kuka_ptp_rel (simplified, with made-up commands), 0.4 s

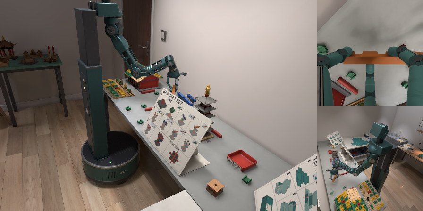R joints 45 26 97 36 -101 128, 445 -271 110, 0 -1 -100, -93 -37 0, 54, tips 0 -51 153, 44 25 152, -5 3 149. Torso joints 638. Base. Camera -503 -1500 729, 50 74 -45, 84 -53 5

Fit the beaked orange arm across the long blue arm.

PTP_REL {A1 9.27, A2 6.47, A3 4.73, A4 -4.89, A5 -3.82, A6 12.92}
GRIP(39.5)
